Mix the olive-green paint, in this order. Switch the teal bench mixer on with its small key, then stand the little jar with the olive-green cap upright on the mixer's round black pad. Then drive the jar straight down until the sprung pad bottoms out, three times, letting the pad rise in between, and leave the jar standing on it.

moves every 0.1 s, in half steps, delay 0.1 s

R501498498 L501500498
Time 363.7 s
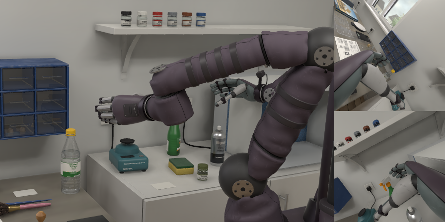C513 R548594714407535508498472596114t515476637i521609641m504609641r487610636l472611618e646529628 L476580608495517598599489507114t515524637i521391641m504391641r487390636l472389618e583532531

Lt508495502i500496499m500499500
Lt538472503i502482494m500491500r500495499l500499500
Lt566435490i503471487m500467495r498482496l497494496
Lt560404465i505461476m500459490r497467489l494487491
Lt515394447i503475483m500455478r496463483l489479483
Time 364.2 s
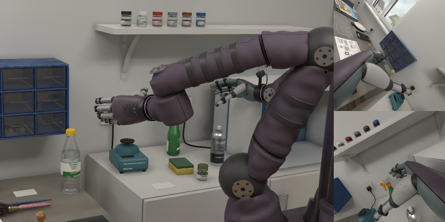C513 R548594714407535508498472596114t515476637i521609641m504609641r487610636l472611618e646529628 L476580608495518598599489507106t558495640i523372634m504376640r487382635l471389618e583532531

Lt481423457i502487490m500474483r497474484l490479481
Li501493492m500489491r498487489l494490491
Lt485489496i501497496m500502501r499493493l498496496
Lt492502507i502505505m500540523r500511509l499502501
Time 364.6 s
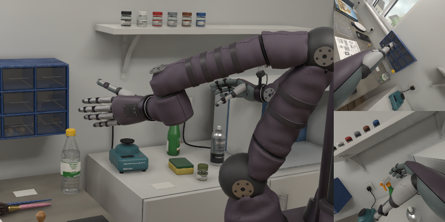C513 R548594714407535508498472596114t515476637i521609641m504609641r487610636l472611618e646529628 L476580608495518598599489507033t570386585i526344615m504333620r483344616l460368602e583532531

Lt490512515i503519515m501606513r504573526l503534519
Lt482520518i503529520m502626458r508623491l512586508
Lt476520512i502522513m501583425r508605436l517596464
Lt480514506i501511505m501525440r504548424l514560440
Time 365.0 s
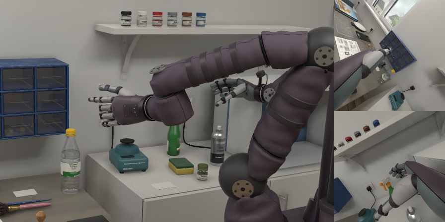C513 R548594714407535508498472596114t515476637i521609641m504609641r487610636l472611618e646529628 L476580608495518598599489507000t554396600i529367634m505444629r487423637l464412621e583532531

Lt490505500i500504501l506515454
L500498500t497503502i500502499m500499494r500498489l502499484
Lt499500500i501499498r500499498l501499493
L503506510497502503500t499501500l500498495
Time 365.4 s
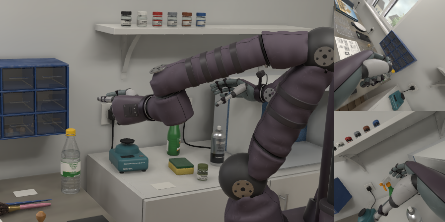C513 R548594714407535508498472596114t515476637i521609641m504609641r487610636l472611618e646529628 L476580608495518598599489507000t536410606i528384642m506469569r491471562l478471561e583532531

L508518529488506508500t499502499
L512532552479512516500l500499499
R500500500 L518542571473516522500
L519550580469518525500
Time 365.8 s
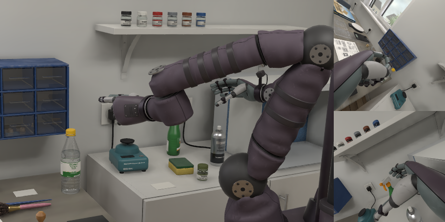C513 R548594714407535508498472596114t515476637i521609641m504609641r487610636l472611618e646529628 L477583613497524597600494505000t534411606i529382640m505468567r491470561l478469556e580531532

L522552583469518525500
L522554583469518525500
L524552584467518524500e452480552
L523552586467518526500e456482560
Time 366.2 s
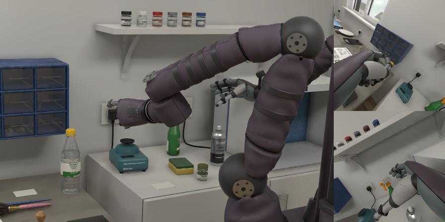C513 R548594714407535508498472596114t515476637i521609641m504609641r487610636l472611618e646529628 L482595630503544590599511491000t534412606i529382640m505468567r491470561l479469556e568526539

L523552586467518526500e458486565
L524556588469518527500
L525558591469518527500
L527562593469518527500
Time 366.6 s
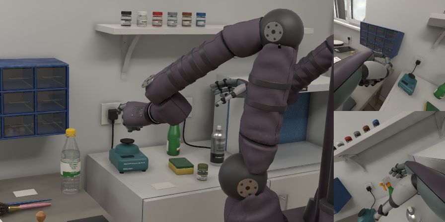C513 R548594714407535508498472596114t515476637i521609641m504609641r487610636l472611618e646529628 L485605643504561579595522478000t534412606i529382640m505468567r491470561l479469556e562524548

L526562595467518526500
L527566593467518524500
L526566589467520524500
L525568582469520527500
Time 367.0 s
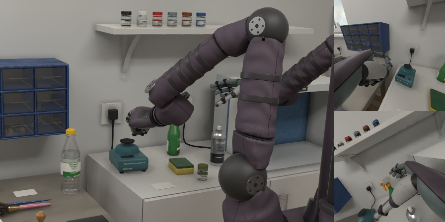C513 R548594714407535508498472596114t515476637i521609641m504609641r487610636l472611618e646529628 L490617660502576565588530462000t534412606i529382640m505468567r491470561l479469556e559525566

L523566575469518527500
L522566566467518526500
L519562558467518524500
L514554548473516522500
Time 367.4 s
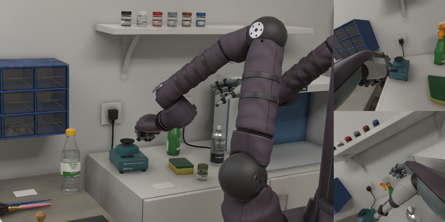C513 R548594714407535508498472596114t515476637i521609641m504609641r487610636l472611618e646529628 L493630674496588548577534446000t534412606i529382640m505468567r491470561l479469556e564531586

L510542536478512517500e511530551
L507528520487508512500e506518530
L503512508e501508513
Le500504504
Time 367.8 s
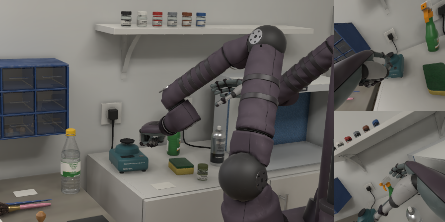C513 R548594714407535508498472596114t515476637i521609641m504609641r487610636l472611618e646529628 L495639681489593535568533434000t534412606i529382640m505468567r491470561l479469556e566536596

L500498500500500500500
hold
L501498498
hold
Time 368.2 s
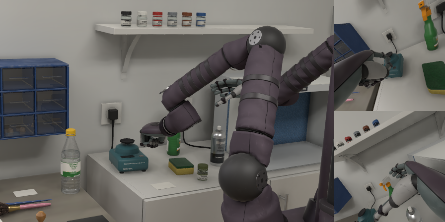C513 R548594714407535508498472596114t515476637i521609641m504609641r487610636l472611618e646529628 L495639681488593534567533434000t534412606i529382640m505468567r491470561l479469556e566537596

hold
hold
L500496496
hold
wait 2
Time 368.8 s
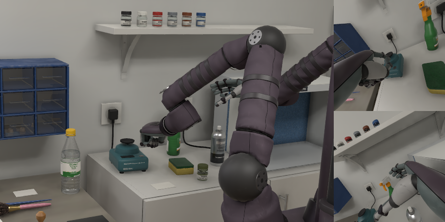C513 R548594714407535508498472596114t515476637i521609641m504609641r487610636l472611618e646529628 L495639681488593534567533434000t534412606i529382640m505468567r491470561l479469556e566537596

L499518497
L499536497
L499546497
L500542500
L501538498
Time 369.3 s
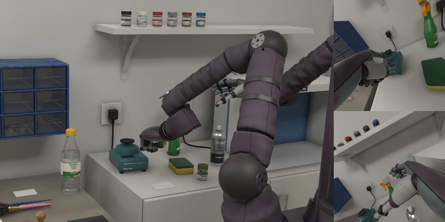C513 R548594714407535508498473596114t515476637i521609641m504609641r487610636l472611618e646529628 L495644681488593534567533434000t534412606i529382640m505468567r491470561l479469556e569541601

L501536498
L501534498
L499530497
L499520497
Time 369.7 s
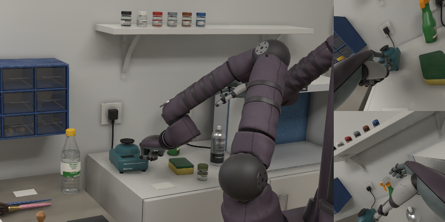C513 R548594714407535508498472596114t515476637i521609641m504609641r487610636l472611618e646529628 L495651681488593534567533434000t534412606i529382640m505468567r491470561l479469556e572547607

hold
L499512497i499505502
hold
Li498506503
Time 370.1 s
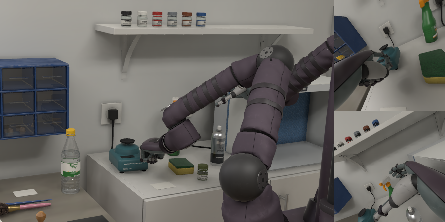C513 R548594714407535508498472596114t515476637i521609641m504609641r487610636l472611618e646529628 L495653681487592536567535435000t534412606i531378638m505468567r491470561l479469556e575550610

L499504497i498507503
L501480498i498508503
L503452497i498509503
L514424497497498492500i498508503
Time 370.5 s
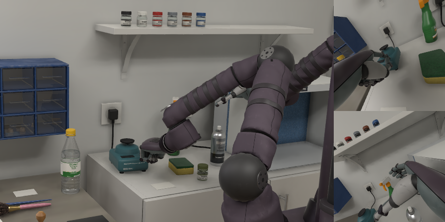C513 R548594714407535508498473596114t515476637i521609641m504609641r487610636l472611618e646529628 L495652681487592536567535435000t534412606i530380639m505468567r491470561l479469556e575549609

L527406495498494489500i500501500
L541404494497492484500i501496499
L548412492498492482500
L545426494498492482500i501497499
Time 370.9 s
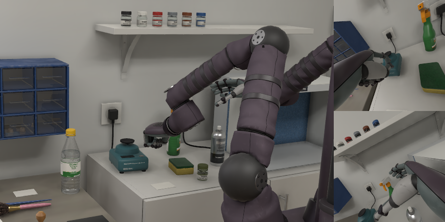C513 R548594714407535508498472596114t515476637i521609641m504609641r487610636l472611618e646529628 L500637680492594534571530436000t534412606i529386641m505468567r491470561l479469556e565534592

L538442495499494487500
L525464497499496491500
hold
hold
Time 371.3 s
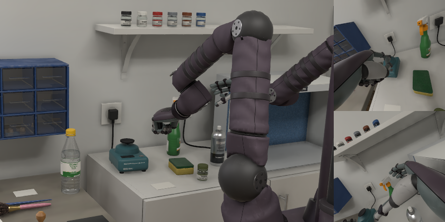C513 R548594714407535508498472596114t515476637i521609641m504609641r487610636l472611618e646529628 L507626680499594534576523439000t534412606i530383640m505468567r491470561l479469556e552527576

hold
hold
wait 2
Lt500508510i499501500m500501505r500501501
Lt497533528i496504500m500498529r500505513l500504507
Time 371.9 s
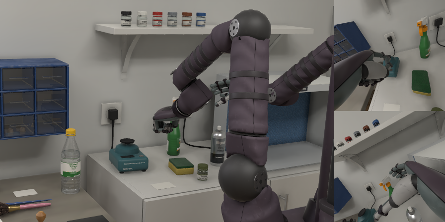C513 R548594714407535508498472596114t515476637i521609641m504609641r487610636l472611618e646529628 L508626680499594534576522439000t534412606i530383640m505468567r491470561l479469556e551526575

Lt489576536i493506500m499469561r499488552l498505534
Lt484598520i493506500m499437562r497451570l493476563
Lt485571504m499429538r498424554l492426555
L501498498t491539494l495420524
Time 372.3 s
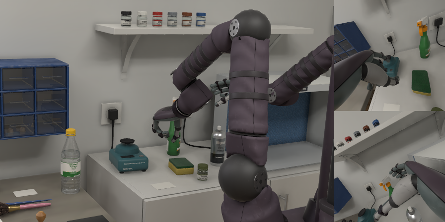C513 R548594714407535508498472596114t515476637i521609641m504609641r487610636l472611618e646529628 L508626680499594534576522439055t524484644i523389640m505439630r490459616l476473596e551526575

Lt496514496m500479501l499453499
Lr499484499l501481493
Ll501492496
L505500498t500495502i500507501m500506500r499506499l502503500
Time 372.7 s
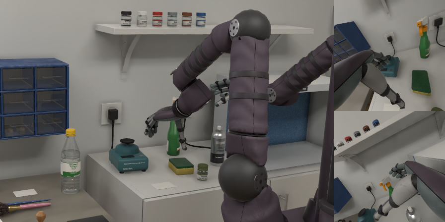C513 R548594714407535508498472596114t515476637i521609641m504609641r487610636l472611618e646529628 L508626680499594534576522439114t515524638i521390640m504391641r488397637l471394621e551526575

L525502497500498496500t500489502i500513500m500512499r500511499l501516502e513500501
L549506495500494489500t500489502i500512500m500511500r500511500
L578512493500490483500t500488500i500511500m500512500r500512500l500511500
L596520494500488478500t500488500i500512500m500512500r500512500l500503499
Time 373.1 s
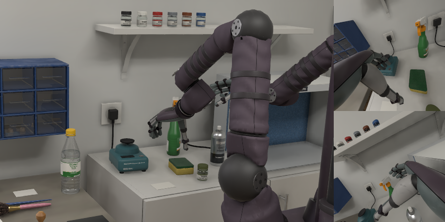C513 R548594714407535508498472596114t515476637i521609641m504609641r487610636l472611618e646529628 L511627680501594533578520440097t515514640i521402640m504402640r487402636l473405621e553526575

L603528492499488474500t500493500i500505500m500506500r500504500l500500499
L595534491498486471500t500492501i500505500m500502500r500503500l500503500
L576534492499488474500t500497500i500504500m500504500r500502500
L554530493499490480500t500490500i500506500m500503500r500503500
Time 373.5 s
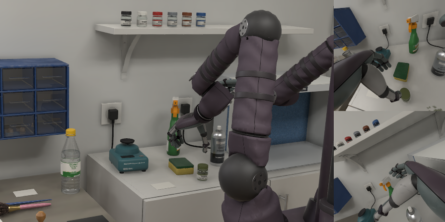C513 R548594714407535508498472596114t515476637i521609641m504609641r487610636l472611618e646529628 L530631679513593534584508447076t515503640i521412641m504411641r487412636l473409620e557526574

L529518496t500480499i500511499m500507499
Lt500498500i500503500m500502500
L503500499501500498500t500509499i500496500
Lm500498501
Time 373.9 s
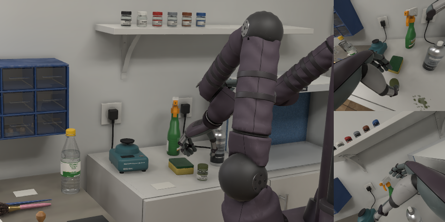C513 R548594714407535508498472596114t515476637i521609641m504609641r487610636l472611618e646529628 L537635678519592534587500451053t515487640i521422640m504417640r487415636l473412621e558527576

Li500497500
L499502497t500498500i500505500m500505500r500505500l500504500
L498520499i500505500
L498540499i500505500m500505499r500505500l500504500
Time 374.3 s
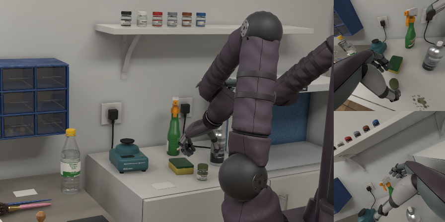C513 R548594714407535508498472596114t515476637i521609641m504609641r487610636l472611618e646529628 L537636678520592534587500450068t515500639i521417640m504417641r487416636l473413621e558527576

L497554501t500497500i500503500m500503500r500504500l500504500
L498558499t500497500l500504500
L499556497t500497500
L500550496t500496500i500503499m500502499
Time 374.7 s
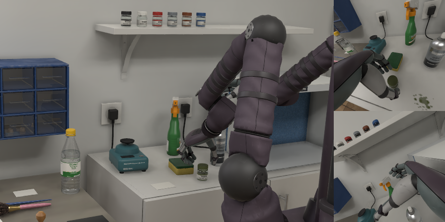C513 R548594714407535508498472596114t515476637i521609641m504609641r487610636l472611618e646529628 L537646679520592534587500450057t515494639i521423641m504423641r487422636l473419621e564531585

L499532497t500499500i500501500m499500500
Lt500496500i500503500m500501500
Lt499501500i500499500m500499500
Li500499500
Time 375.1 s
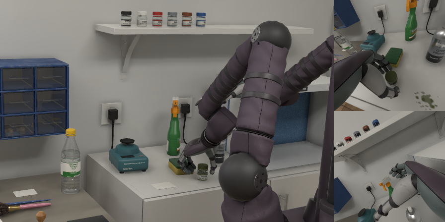C513 R548594714407535508498472596114t515476637i521609641m504609641r487610636l472611618e646529628 L537651679520592534587500450052t516491639i521425640m504424640r487422636l473420621e567533589

hold
Lt500495500i500505500m500506500r500506500l500506500
L501502498t500489500i500511500m500511500r500512500l500512500
L501504498i500511500m500511500r500512500l500512500
Lt500493500i500510500m500511500r500507500l500510500
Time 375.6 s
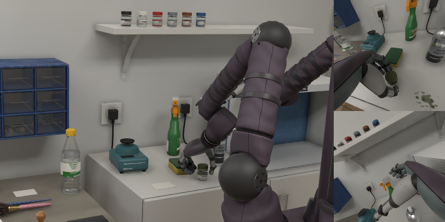C513 R548594714407535508498472596114t515476637i521609641m504609641r487610636l472611618e646529628 L537651679520592534587500450044t515488640i521429640m504429640r487429636l473426621e567533589

Li500504500m500504500r500505500
Lt500506500i500499500m500499500r500505500l500504500
Lt500497499i500502499m500500499
Lt501487497i499508497m500504498
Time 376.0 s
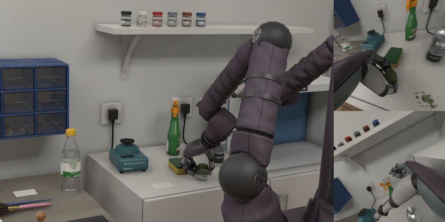C513 R548594714407535508498472596114t515476637i521609641m504609641r487610636l472611618e646529628 L537652679520592534587500450035t515485640i521436640m504435640r487439636l473437621e568533589

Lt502477495i499515496m500510498r500499500l500499500
Lt501483497i499512497m500508498r500503500l500504500
Lt501487498i500511498m500507499r500505500l500505500
hold
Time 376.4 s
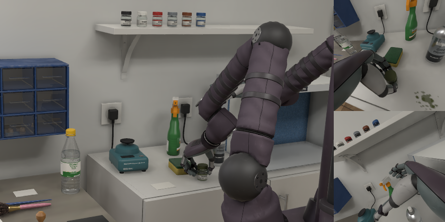C513 R548594714407535508498472596114t515476637i521609641m504609641r487610636l472611618e646529628 L537652679519592534587500450029t515482639i521438640m504437640r487440636l473438621e568533589

L499496497
L498476495i499509497
L493454489
L476432472500502500500
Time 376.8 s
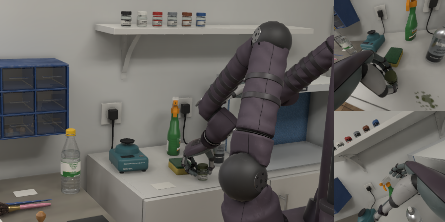C513 R548594714407535508498473596114t515476637i521609641m504609641r487610636l472611618e646529628 L537651679519592534587500450030t515483639i522439641m504438641r487445636l473442621e567533588

L458424452500506500500
L441422435500508500500t500485497
L436428426500508500500t501483496i499510496m501507497
L438438432500508500500t501481496i499511496
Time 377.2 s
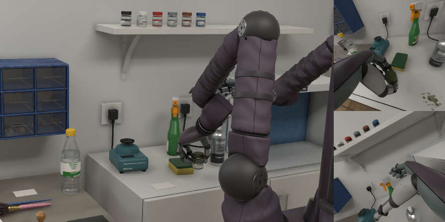C513 R548594714407535508498472596114t515476637i521609641m504609641r487610636l472611618e646529628 L530638672520592534586500448030t515483639i521439641m504438641r487445636l473442621e554526573

L445446441500508500500
L449454449498506499500
L451462460498506499500e326544406
L452466475498506499500e318566422
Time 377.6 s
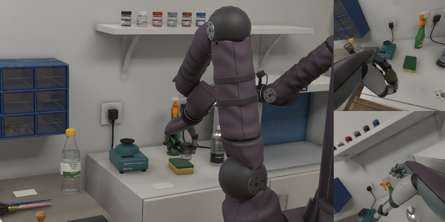C513 R548594714407535508498472596114t515476637i521609641m504609641r487610636l472611618e646529628 L520627660522592533583500444029t515483639i521439641m504438641r487445636l473442621e532525553

L448466485500506500500
L446464490
L441468508500494500500
L433472530500484500500
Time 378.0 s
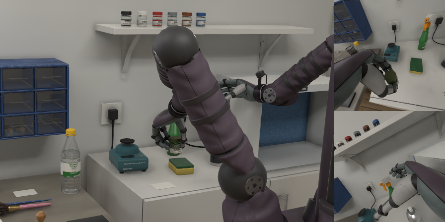C513 R548594714407535508498472596114t515476637i521609641m504609641r487610636l472611618e646529628 L511622657523592532581500441029t515483639i521439641m504438641r487445636l473442621e504536540

L436478544500480500500e515484544
L450484547501482503500e489502547
L461492545502484501500e455526545
L468498546502486501500e440538546
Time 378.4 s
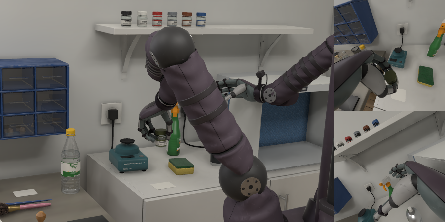C513 R548594714407535508498472596114t515476637i521609641m504609641r487610636l472611618e646529628 L499618663520592534586499450029t515483639i521439641m504438641r487445636l473442621e503536545

L466500551500486500500
L456502571500482500500
L447504589501480503500
L442506602501478503500
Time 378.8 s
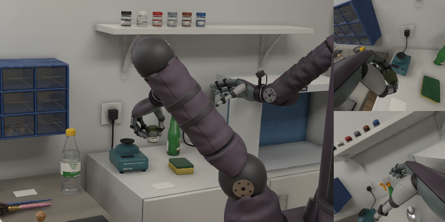C513 R548594714407535508498472596114t515476637i521609641m504609641r487610636l472611618e646529628 L492618673517592536591499458029t515483639i521439641m504438641r487445636l473442621e492544555

R501498498 L441506604501476503500
L442506602500476500500
L444508596502476501500
L452510582502480501500
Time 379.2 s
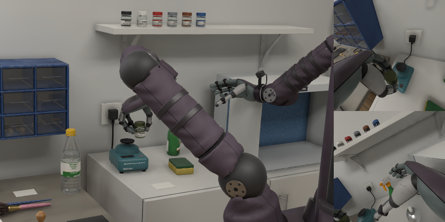C513 R548594714407535508498472596114t515476637i521609641m504609641r487610636l472611618e646529628 L481620692512592537596499471029t515483639i521439641m504438641r487445636l473442621e485554574

L459512568501482503500
L467514554501486503500
L474514541502488501500
L484508524
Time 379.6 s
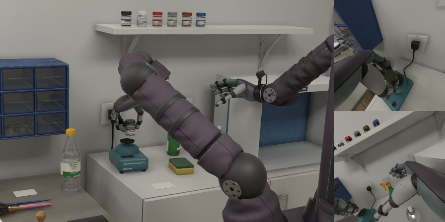C513 R548594714407535508498472596114t515476637i521609641m504609641r487610636l472611618e646529628 L473622706507592538598500482029t515483639i521439641m504438641r487445636l473442621e485562589

L495502509
Lm500508497
hold
hold
